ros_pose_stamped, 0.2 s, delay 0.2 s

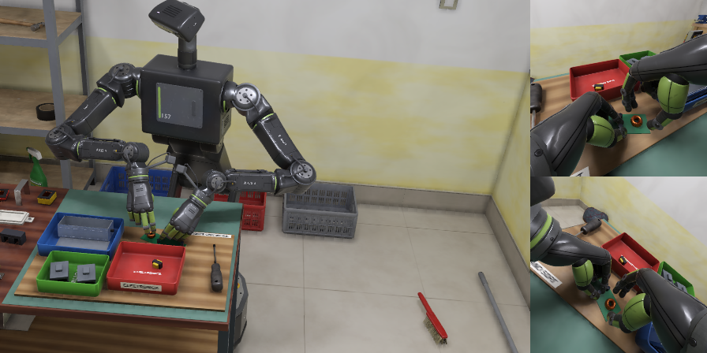R 477 41 53, -5 11 -99, 93 38 -1, 35, tips 16 22 124, 24 72 126, 7 72 125, -10 40 66, -22 39 60. L 475 83 26, 5 -58 -81, -100 -6 -2, 0, tips 15 -37 124, 16 -57 126, 7 -44 64, -10 -41 57, -21 -41 52. Base. Camera 1926 640 1165, -85 -15 -51, -22 97 7
right_pose: {position: {x: 0.4769, y: 0.0407, z: 0.0528}, orientation: {x: -0.557, y: -0.828, z: -0.030, w: 0.052}}
right_gripper: {position: 0.0349}
right_thumb: {thumb_x: 0.0155, thumb_y: 0.0217, thumb_z: 0.1241}
right_index: {index_x: 0.0242, index_y: 0.0716, index_z: 0.1256}
right_middle: {middle_x: 0.0066, middle_y: 0.0718, middle_z: 0.1251}
right_ring: {ring_x: -0.0097, ring_y: 0.0399, ring_z: 0.0655}
right_little: {little_x: -0.0217, little_y: 0.0391, little_z: 0.0598}
left_pose: {position: {x: 0.4747, y: 0.0832, z: 0.0259}, orientation: {x: 0.690, y: -0.656, z: 0.227, w: 0.204}}
left_gripper: {position: 0.0000}
left_thumb: {thumb_x: 0.0152, thumb_y: -0.0373, thumb_z: 0.1243}
left_index: {index_x: 0.0159, index_y: -0.0565, index_z: 0.1260}
left_middle: {middle_x: 0.0065, middle_y: -0.0443, middle_z: 0.0641}
left_ring: {ring_x: -0.0100, ring_y: -0.0406, ring_z: 0.0572}
left_little: {little_x: -0.0214, little_y: -0.0405, little_z: 0.0520}
base: {forward: 0.0000, left: 0.0000, turn_left: 0.000}

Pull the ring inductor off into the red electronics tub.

right_pose: {position: {x: 0.4776, y: 0.0405, z: 0.0527}, orientation: {x: -0.557, y: -0.828, z: -0.029, w: 0.052}}
right_gripper: {position: 0.0352}
right_thumb: {thumb_x: 0.0154, thumb_y: 0.0219, thumb_z: 0.1241}
right_index: {index_x: 0.0242, index_y: 0.0715, index_z: 0.1256}
right_middle: {middle_x: 0.0066, middle_y: 0.0719, middle_z: 0.1251}
right_ring: {ring_x: -0.0097, ring_y: 0.0399, ring_z: 0.0656}
right_little: {little_x: -0.0215, little_y: 0.0391, little_z: 0.0599}
left_pose: {position: {x: 0.4699, y: 0.0819, z: 0.0266}, orientation: {x: 0.718, y: -0.625, z: 0.236, w: 0.195}}
left_thumb: {thumb_x: 0.0170, thumb_y: -0.0484, thumb_z: 0.1207}
left_index: {index_x: 0.0176, index_y: -0.0459, index_z: 0.1223}
left_middle: {middle_x: 0.0065, middle_y: -0.0450, middle_z: 0.0625}
left_ring: {ring_x: -0.0100, ring_y: -0.0424, ring_z: 0.0558}
left_little: {little_x: -0.0214, little_y: -0.0415, little_z: 0.0510}
base: {forward: 0.0001, left: 0.0001, turn_left: 0.000}
